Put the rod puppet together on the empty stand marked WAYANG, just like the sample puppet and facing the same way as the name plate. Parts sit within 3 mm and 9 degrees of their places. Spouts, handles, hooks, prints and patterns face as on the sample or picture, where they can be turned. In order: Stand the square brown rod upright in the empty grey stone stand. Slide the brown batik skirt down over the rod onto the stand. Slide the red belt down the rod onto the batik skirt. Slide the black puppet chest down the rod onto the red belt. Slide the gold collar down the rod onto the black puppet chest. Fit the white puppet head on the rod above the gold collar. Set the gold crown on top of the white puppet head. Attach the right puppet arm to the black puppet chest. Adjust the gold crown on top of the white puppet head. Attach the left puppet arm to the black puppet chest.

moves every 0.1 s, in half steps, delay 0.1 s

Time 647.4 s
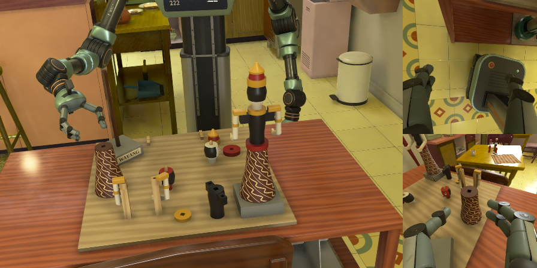C528 R412642541552553433421501439063t500457646i512538646m488537647e399623657 L574747669484595473402481493126t500575645i512426647m488426647e578622722

R528492469514506512500
R510494485
R500498496504500502500
hold
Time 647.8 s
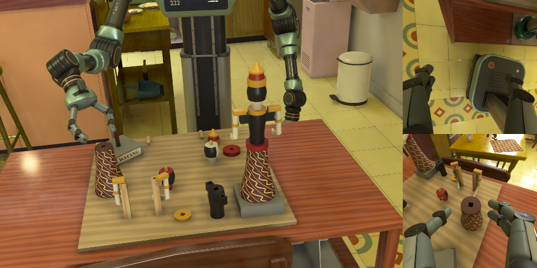C528 R419641533545564437418500442067t500457646i512541647m488541647e407620647 L574747669484595473402481493126t500575645i512426647m488426647e578622722

R499496503500500500500
R501498502
hold
hold
R499498503
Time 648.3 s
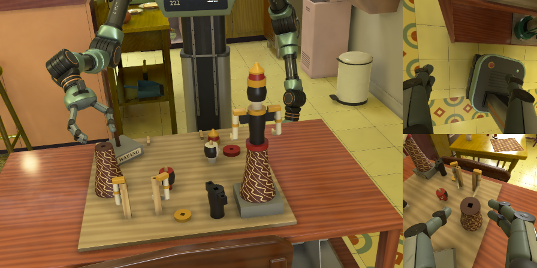C528 R419641533544564438418500442067t500457646i512541647m488541647e408619646 L574747669484595473402481493126t500575645i512426647m488426647e578621722

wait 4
R499498503
hold
hold
R502508499500502500500
R506520494
R512538488500504500500
R514546484500506500500
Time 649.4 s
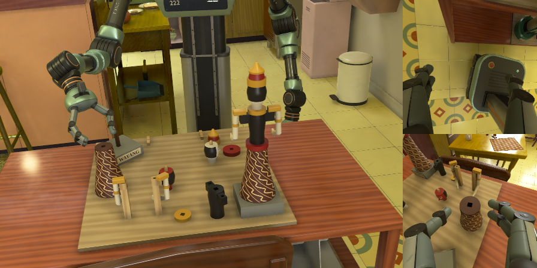C528 R419643532544564437418500443067t500457646i512541647m488541647e408620646 L574747669484595473402481493126t500575645i512426647m488426647e578622722

R515544486
R510534489498504501500
R506526491
R506522494
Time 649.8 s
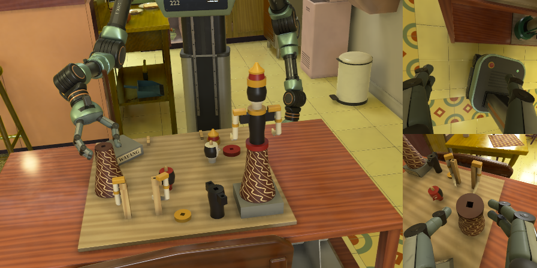C528 R422652529542564436416500445067t500457646i512541647m488541647e412620644 L574747669484595473402481493126t500575645i512426647m488426647e578621722

hold
hold
hold
R499498503
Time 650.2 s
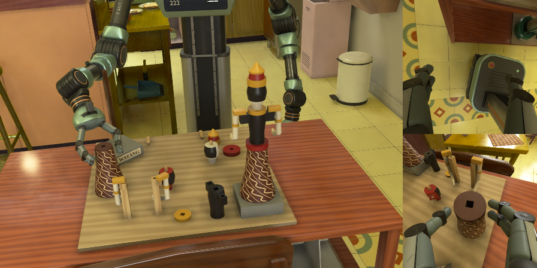C528 R422655528542564436416500446067t500457646i512541647m488541647e413620644 L574747669484595473402481493126t500575645i512426647m488426647e578621722

Rt500504500i500496500m500496500
Ri500495500m500495500
Rt500505500
Rt500505500i500495500m500495500
Rt500505500i500495500m500495500
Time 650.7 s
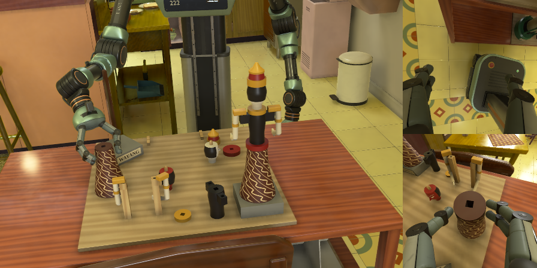C528 R422655528541564436416500446059t500461646i512537647m488537647e413620644 L574747669484595473402481493126t500575645i512426647m488426647e578621722

Rt500505500i500495500m500495500
Rt500505500i500495500m500495500
Rt500506500i500494500m500500499
R501498502t500502500i500494500
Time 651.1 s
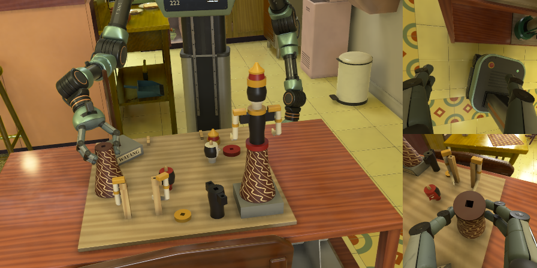C528 R422655528541564436416500446049t500467646i512531647m488534647e413620644 L574747669484595473402481493126t500575645i512426647m488426647e578621722

Rt500507498i500495499m500494499
Rt500520494i500486496m500483497
Rt500531488i500476492m500474493
Rt500533486i500474491m500472492
Rt500534486i500473491m500472492
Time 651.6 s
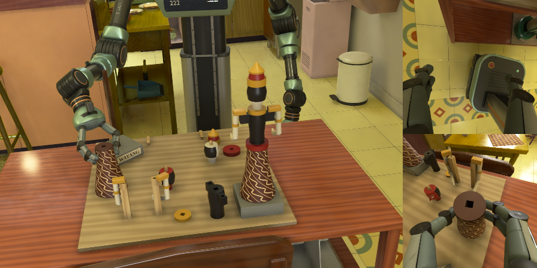C528 R423655528541564436416500446045t500469645i512530647m488532646e413620644 L574747669484595473402481493126t500575645i512426647m488426647e578621722

hold
Rt500533487
hold
R498496501
R498482501
R498464504
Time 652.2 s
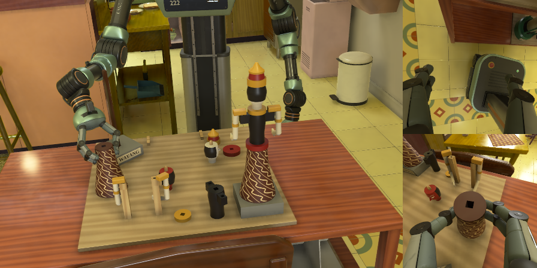C528 R423655528541564436416500446045t500469645i512530647m488532646e413620644 L574747669484595473402481493126t500575645i512426647m488426647e578621722

R498438508500494500500
R497418518500488500500
R497398525499484498500
R496394533499484498500
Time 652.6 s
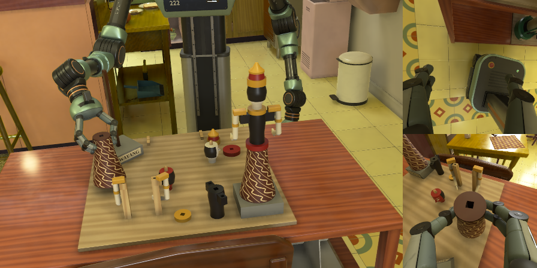C528 R422645529544565438418500443044t500469645i512530647m488532646e411619643 L574747669484595473402481493126t500575645i512426647m488426647e578621722

R496388535500484500500
R496388535500484500500
R496386535500484500500
R496388535500484500500
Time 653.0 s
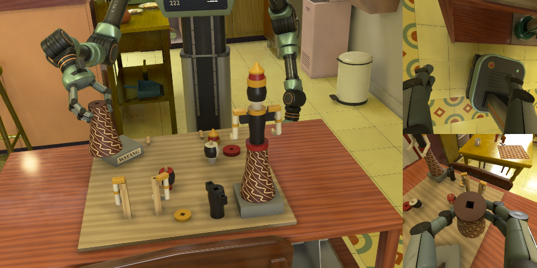C528 R421623536550565443425500434044t500469645i512530647m488532646e405615642 L574747669484595473402481493126t500575645i512426647m488426647e578621722

R497390534500484500500
R497390534499484498500
R497388534499484498500
R496390533500484500500
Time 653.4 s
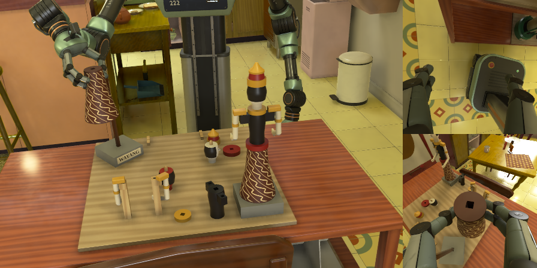C528 R421601543557564449433500426044t500469645i512530647m488532646e399608638 L574747669484595473402481493126t500575645i512426647m488426647e578621722

R497394530500482500500
R498404527500482500500
R499430522500486500500
R499452514500490500500
